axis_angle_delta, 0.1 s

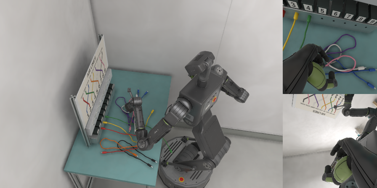R 199 -233 318, 16 10 98, 32 94 -15, 17, tips 17 24 107, 17 69 108, 6 44 74, -10 40 66, -21 39 59. L 447 201 111, 19 -69 -70, -53 -67 52, 17, tips 17 -25 107, 17 -69 108, 6 -44 74, -10 -40 66, -22 -39 59. Base. Camera -436 1106 1746, 42 -48 -77, -76 -64 -2

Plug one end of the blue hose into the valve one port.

right position: 0.0 0.0 0.0; rotation: -0.97 -0.17 0.17 0.1; gripper: 1.8; thumb: 0.0 0.0 0.0; index: 0.0 0.1 0.0; middle: 0.0 0.0 0.0; ring: 0.0 0.0 0.0; little: 0.0 0.0 0.0
left position: 1.5 -5.5 -0.6; rotation: 0.00 -0.12 -0.99 12.1; gripper: 1.7; thumb: 0.0 0.1 0.0; index: 0.0 -0.1 -0.1; middle: 0.0 0.0 0.0; ring: 0.0 0.0 0.0; little: 0.0 0.0 0.0
